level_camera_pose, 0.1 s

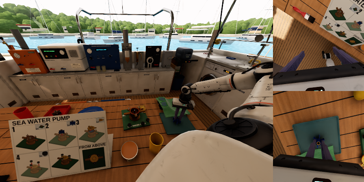R 311 544 468, 0 100 0, -97 0 26, 23. L -468 286 0, 0 100 0, 69 0 72, 128. Base. Head -46 33. Camera 595, 0 54 84, 100 0 0
R578636367500600500403500526023 L383571250500600500569500572128 B500500500 E500500

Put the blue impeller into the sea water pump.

R578633367500600500403500526000
